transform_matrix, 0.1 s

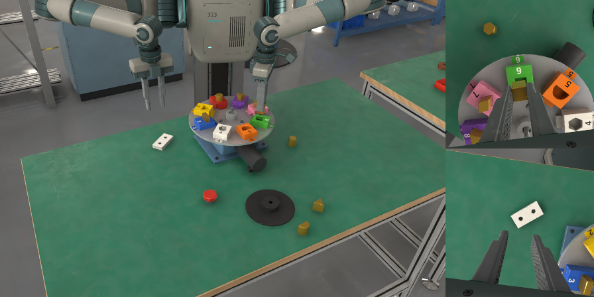R 467 -286 1000, -1 0 -100, -33 94 0, 37. L 512 68 1002, -1 1 -100, 91 -41 -1, 21. Base. Camera 1648 -222 1717, -78 11 -61, 13 99 2
right matrix: -0.945 -0.328 -0.005 0.467 -0.328 0.945 0.002 -0.286 0.004 0.003 -1.000 1.000; gripper: 0.037
left matrix: 0.411 0.911 -0.009 0.512 0.912 -0.411 0.009 0.068 0.004 -0.012 -1.000 1.002; gripper: 0.021
base: 0.000 0.000 0.000

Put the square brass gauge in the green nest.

right matrix: -0.945 -0.328 -0.005 0.467 -0.328 0.945 0.001 -0.285 0.004 0.003 -1.000 1.000
left matrix: 0.429 0.903 -0.006 0.512 0.903 -0.429 0.005 0.066 0.002 -0.007 -1.000 0.984; gripper: 0.000
